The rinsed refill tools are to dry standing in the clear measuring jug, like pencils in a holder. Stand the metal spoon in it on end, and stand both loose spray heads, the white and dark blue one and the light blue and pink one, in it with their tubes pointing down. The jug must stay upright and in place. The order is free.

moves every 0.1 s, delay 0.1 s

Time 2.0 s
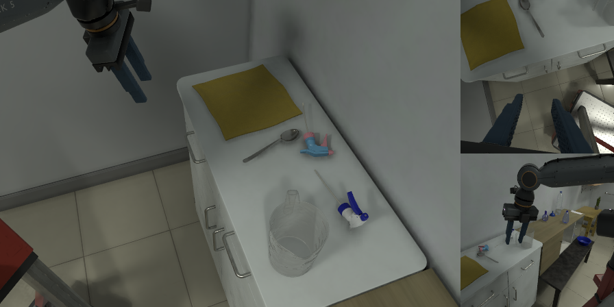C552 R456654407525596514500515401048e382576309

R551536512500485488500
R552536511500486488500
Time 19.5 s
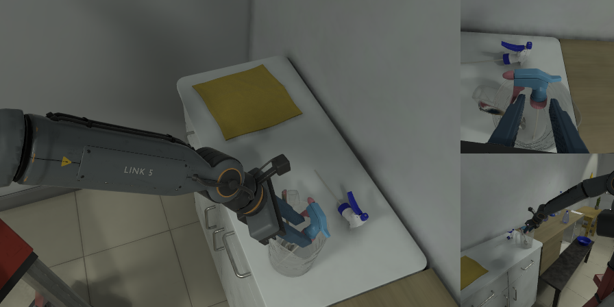C552 R532687344562578505515494401041e403580306

R499461512507514505500
R521471521512523509500
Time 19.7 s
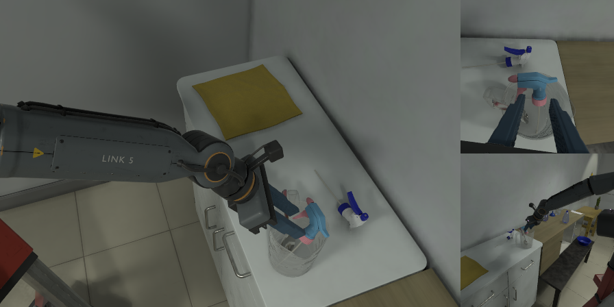C552 R529679345561579504510497401041e399579305

R533481527514527512500
R534485525515527512513
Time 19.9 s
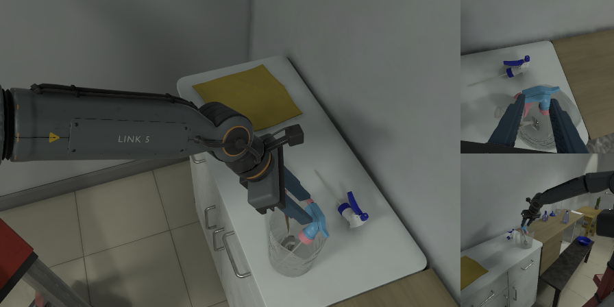C552 R537673351554584500486509401041e407582310

R535493525514527513500
R534499523514527513500
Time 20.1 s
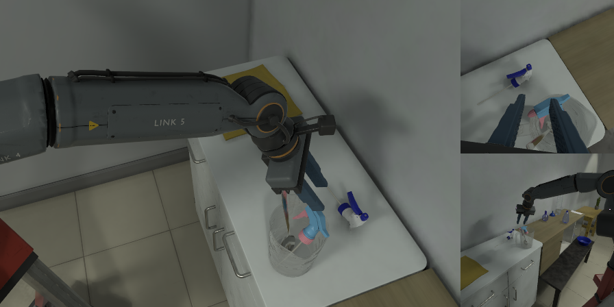C552 R544671356546589499466517407041e418587315

R534506520514527514500
R532511517513527515500
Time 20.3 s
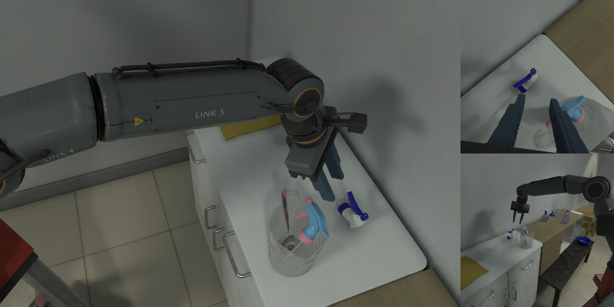C552 R550672360539592500451520415051e424591317

R530519515513526516500
R526525514513525516500
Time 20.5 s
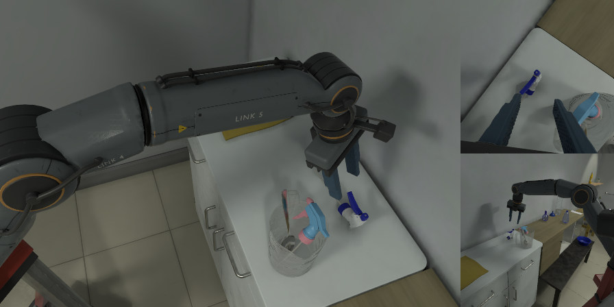C552 R556674363528596502433521429054e436600321

R521533509512524517500
R516539508511522517500
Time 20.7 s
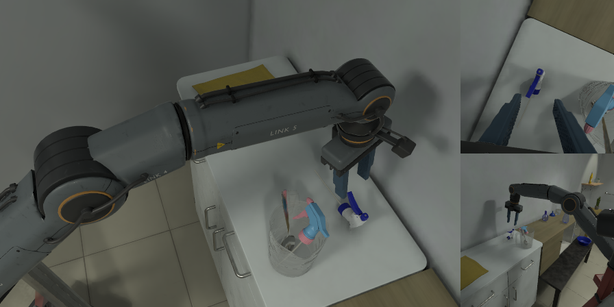C552 R561679366517598507419518444054e448612324

R509535504507515512500
R504525502504508506500
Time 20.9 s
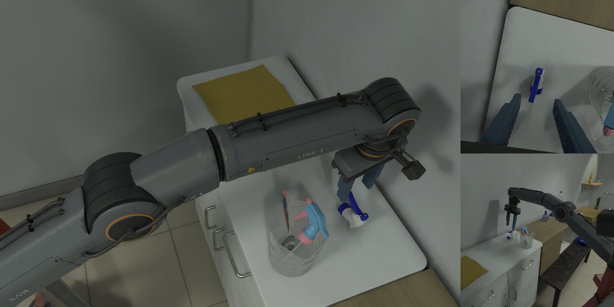C552 R564690367505599512409510460054e461631325

R501513501
hold
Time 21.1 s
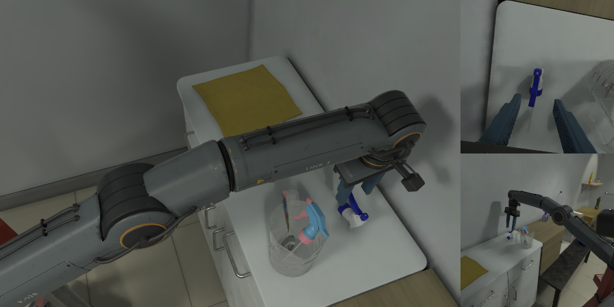C552 R564693367504599513408509462054e462633325

hold
hold
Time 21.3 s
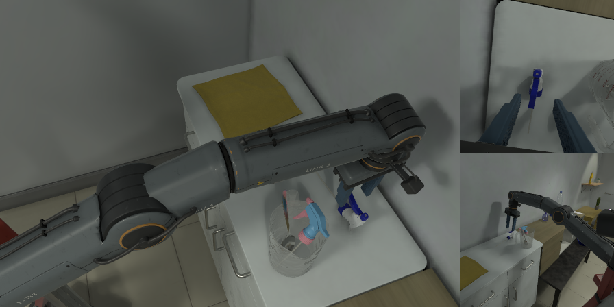C552 R564693367504599514408509462054e462633325

R501513503
R502525505
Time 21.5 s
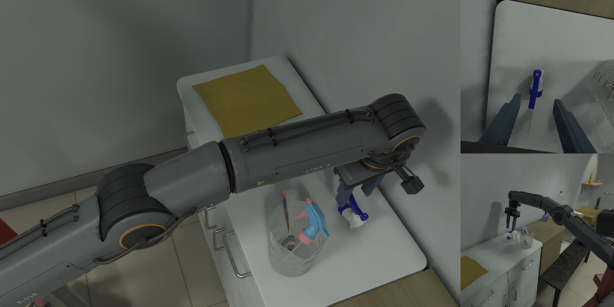C552 R565693367504599514408509462054e462633324

R502532506
R502530505500501499500
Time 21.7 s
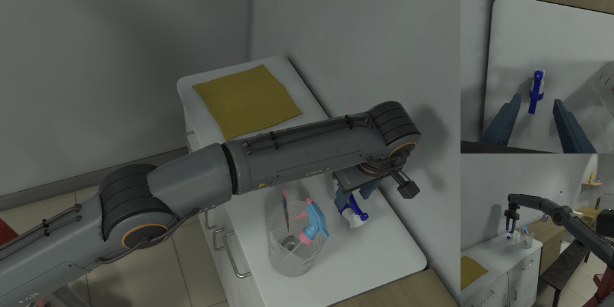C552 R565701369504599514408509462054e463635325

R502528505
R501524503
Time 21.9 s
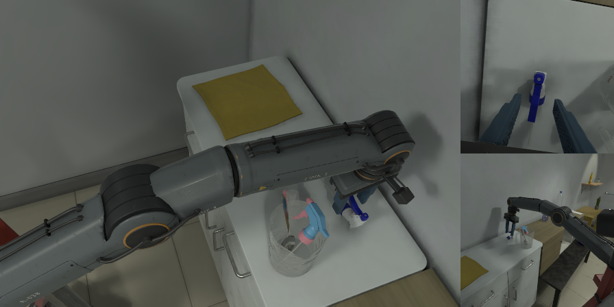C552 R566707370505599514408509463054e463635326

R501519502
R500514502500500500460
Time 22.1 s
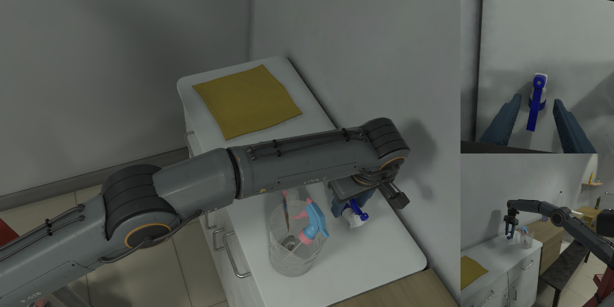C552 R566712370505599514408509463054e463636326

R500509502500500500460
R500507501500500500460
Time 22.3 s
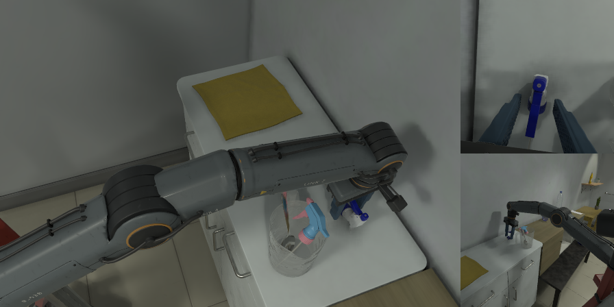C552 R566714371505599514408509463054e463636326

hold
hold
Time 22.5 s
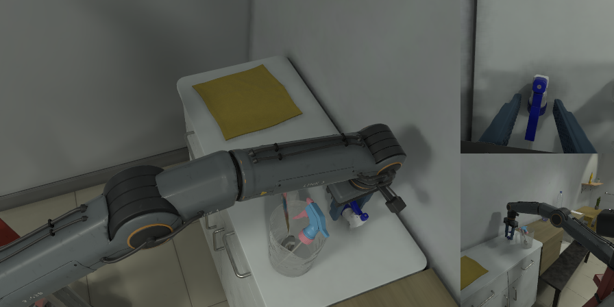C552 R566715371505599514408509463052e464637327

R500500500500500500460
R500500500
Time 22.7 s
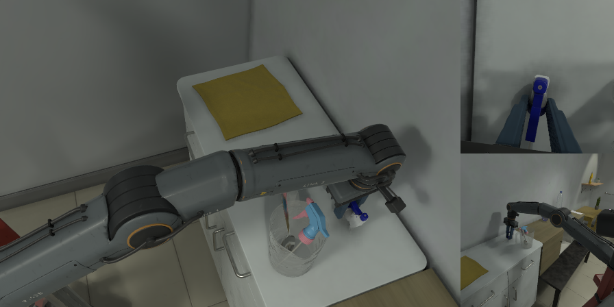C552 R566715371505599514408510463030e464637327

hold
hold
hold
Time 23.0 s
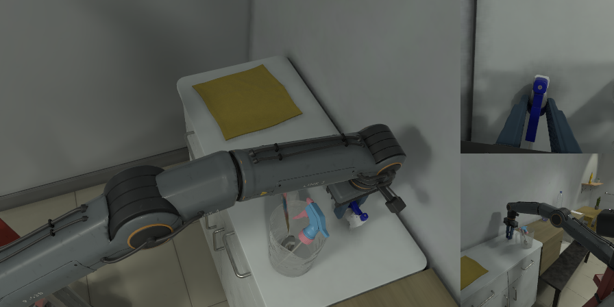C552 R566715371505599514408509463030e464637327

hold
R500491500
R499480500500499499500
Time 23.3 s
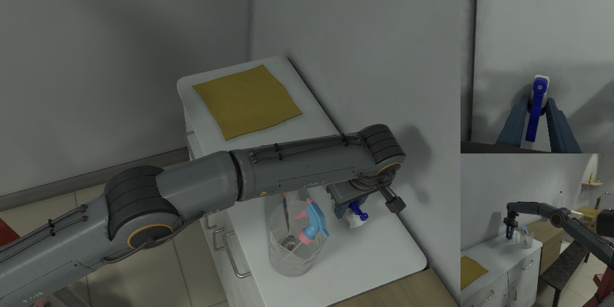C552 R566714371505599514408509463030e464637327

R497463499496497496500
R495451498491493491500
